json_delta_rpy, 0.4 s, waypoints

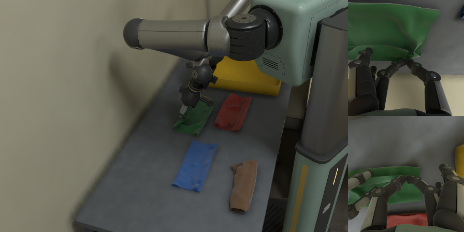R 489 56 65, 36 18 -91, 44 -90 -1, 0, tips 0 -10 145, 23 77 145, 0 8 147, -23 78 145. L 419 196 65, 36 17 -92, -44 90 0, 0, tips 0 10 145, 23 -78 145, 0 -6 148, -23 -77 145. Base. Camera -532 969 998, 63 -48 -61, -65 -76 -7

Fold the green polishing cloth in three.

{"right": {"position": {"x": -30.1, "y": -15.7, "z": -13.1}, "rotation": {"roll": 3.2, "pitch": -5.2, "yaw": -0.1}, "thumb": {"thumb_x": 0.0, "thumb_y": 14.8, "thumb_z": -7.3}, "index": {"index_x": 0.0, "index_y": 0.9, "index_z": -0.2}, "middle": {"middle_x": 0.0, "middle_y": -24.7, "middle_z": -13.1}, "ring": {"ring_x": 0.0, "ring_y": -0.7, "ring_z": -0.7}}, "left": {"position": {"x": -29.9, "y": -15.1, "z": -14.2}, "rotation": {"roll": 3.2, "pitch": -5.8, "yaw": -0.3}, "thumb": {"thumb_x": 0.0, "thumb_y": -16.5, "thumb_z": -8.5}, "index": {"index_x": 0.0, "index_y": 0.4, "index_z": 0.2}, "middle": {"middle_x": 0.0, "middle_y": 27.7, "middle_z": -15.8}, "ring": {"ring_x": 0.0, "ring_y": 0.1, "ring_z": 0.1}}}
